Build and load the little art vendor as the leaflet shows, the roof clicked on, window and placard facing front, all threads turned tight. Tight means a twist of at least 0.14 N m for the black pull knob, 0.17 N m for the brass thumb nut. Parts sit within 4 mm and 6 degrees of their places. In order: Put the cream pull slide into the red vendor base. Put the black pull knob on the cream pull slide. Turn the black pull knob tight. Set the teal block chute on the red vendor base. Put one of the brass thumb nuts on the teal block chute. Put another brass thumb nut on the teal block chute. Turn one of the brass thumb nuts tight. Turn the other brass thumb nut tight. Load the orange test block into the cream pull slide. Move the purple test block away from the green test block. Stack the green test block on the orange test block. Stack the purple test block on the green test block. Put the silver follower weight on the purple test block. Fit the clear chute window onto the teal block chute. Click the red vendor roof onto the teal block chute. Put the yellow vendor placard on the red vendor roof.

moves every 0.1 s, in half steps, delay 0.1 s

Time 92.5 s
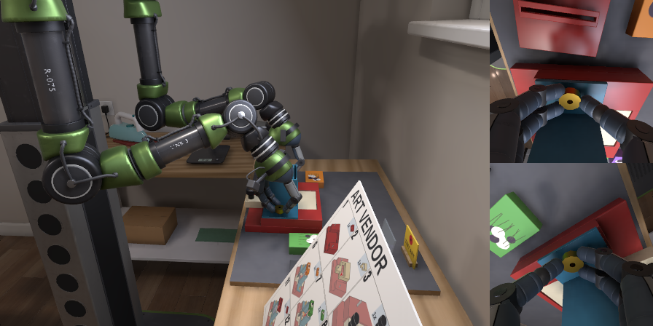C523 R516609432514597518420500560016t500483643i512515646m488515646e414570407 L523609475495597478598501479016t500518644i512484645m488484646e429570519

R502498500500400500500 L494498501500400500500
R502498498500396498500t500500501i500499500m500498500 L496498500500396498500t500499501i500500501
R502498500500424498500t500511497i500490497m500489497 L498498500500424498500t500497500i500502500m500504499
R500498500500464498500t500521492i500483494m500482493 L500498500500464498500t500486495i500511497m500512496
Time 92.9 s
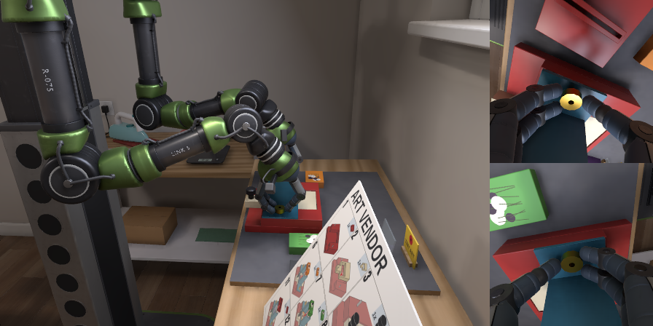C523 R517609432502598522400500509020t500480644i512517646m488516646e415570408 L523609475507597478594501534021t500520644i512482646m488483646e427570521

R498498500500524498500t500524488i500480492m500480491 L500500500500524500500t500477489i500518493m500520492
R496498500500572500500t500520490i500484493m500482492 L500498500500572500500t500478489i500517493m500520492
R494498499500604500500t500518492i500485494m500483493 L500498500500602500500t500480491
R494498501500608498500t500512495i500489496m500488495 L502498500500608498500t500485494i500512496m500513495
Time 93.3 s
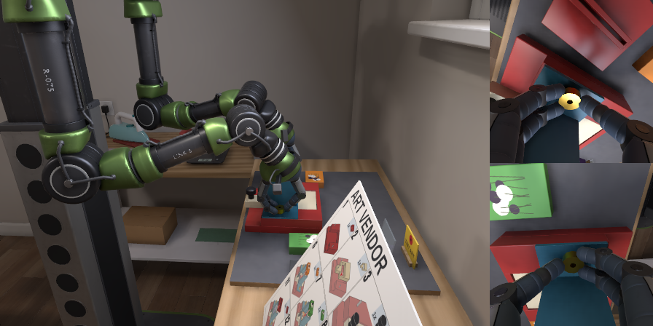C523 R517609432503598522401500516013t500484643i512514645m488514645e414570407 L523609475505597478596501527015t500517643i512485645m488486646e427570521

R494498501500576498500t500504499i500496499m500496499 L502496500498576498500t500495498i500504499m500504499
R496498500498532498500t500499500i500501500m500501500 L500496502498534498500t500501500i500499500m500499500
R500498500500474500500t500499500i500502500m500502500 L498498502498474498500t500502500i500498500m500498500
R502498500500428500500t500498500i500503500m500503500 L496498502500430500500t500502500i500498500m500498500
